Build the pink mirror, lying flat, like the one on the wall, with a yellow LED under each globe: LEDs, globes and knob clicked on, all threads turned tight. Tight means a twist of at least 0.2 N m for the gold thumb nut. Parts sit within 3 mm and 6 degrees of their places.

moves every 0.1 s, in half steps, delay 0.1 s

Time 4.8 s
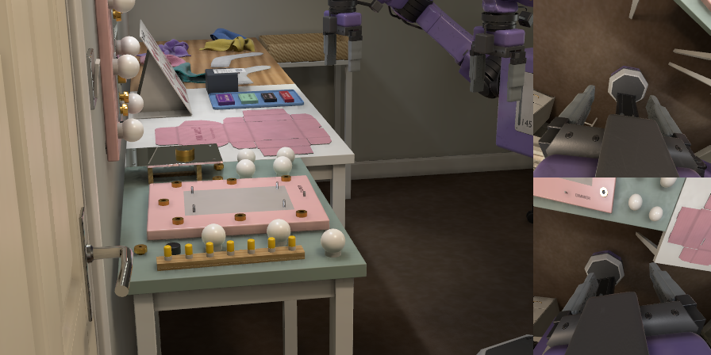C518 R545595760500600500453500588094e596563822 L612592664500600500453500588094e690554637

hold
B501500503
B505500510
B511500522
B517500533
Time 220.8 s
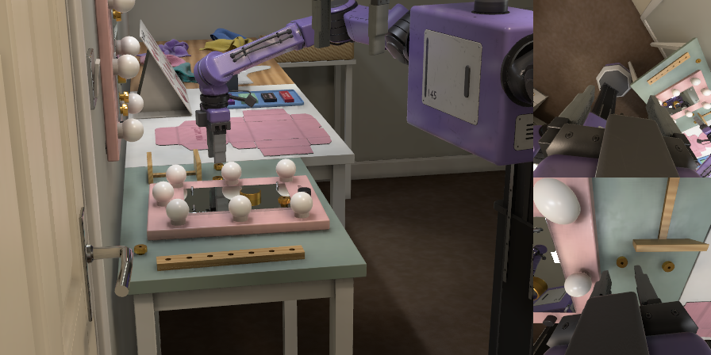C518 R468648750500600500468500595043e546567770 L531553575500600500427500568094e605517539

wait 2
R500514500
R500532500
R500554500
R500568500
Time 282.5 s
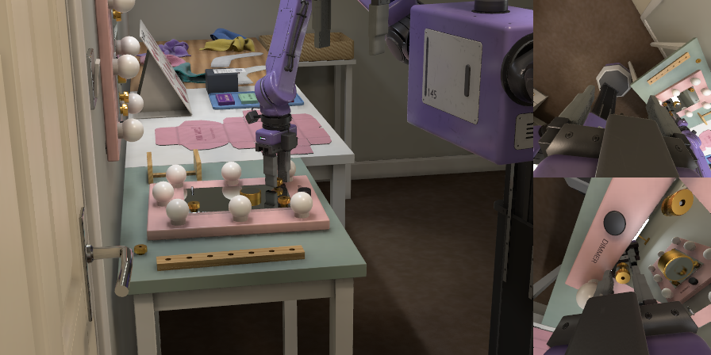C518 R505654718500600500444500417035e533522737 L531553575500600500427500568094e605516539

R500500500500350500500
R500500500500350500500e530540566
R500500500500348500500
R500500500500364500500
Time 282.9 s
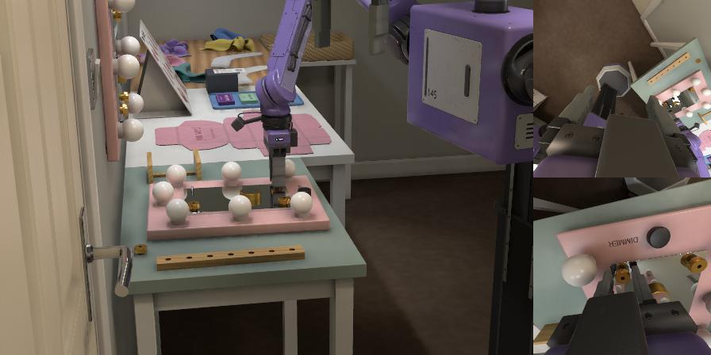C518 R504653718500600500523500403035e537527748 L531553575500600500427500568094e605516539

R500500500500440500500e510518523
R500500500500528500465
R500500500500600500500
R498500499500636500500e476466450
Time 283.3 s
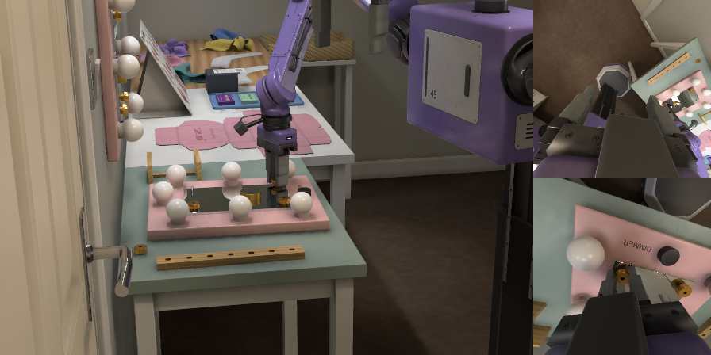C518 R505654718500600500549500413025e539531753 L531553575500600500427500568094e605516539

R498500499500650500500
R498500499500652500500
R500500500500652500500
R499500502500652500500
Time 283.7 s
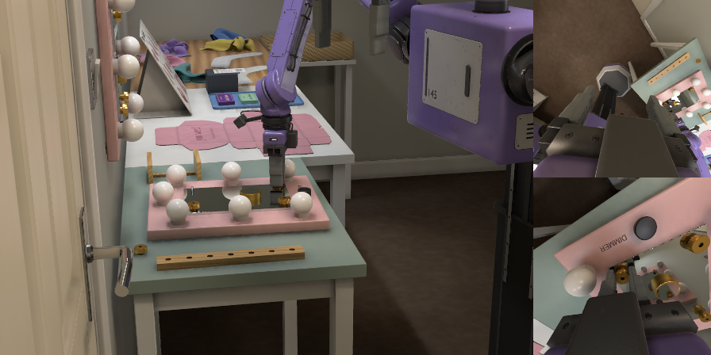C518 R505654718500600500473500404025e535525745 L531553575500600500427500568094e605516539

R499500502500654500500
R499500502500654500500
R499500502500654500500
R499500502500652500500
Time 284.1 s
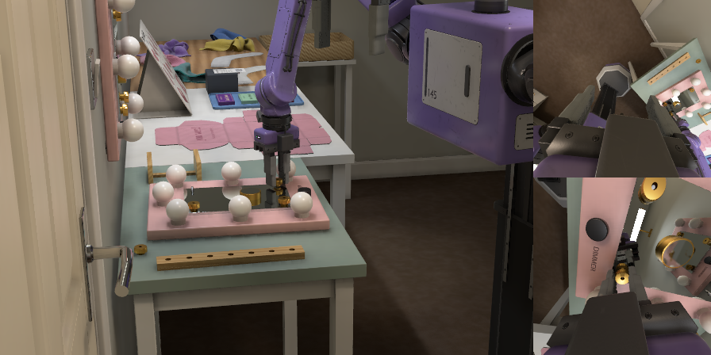C518 R504654718500600499411500455025e531520733 L531553575500600500427500568094e605516539

R499500502500652500500
R499500502501652498500
R501500502501652498500
R501500502501652498500
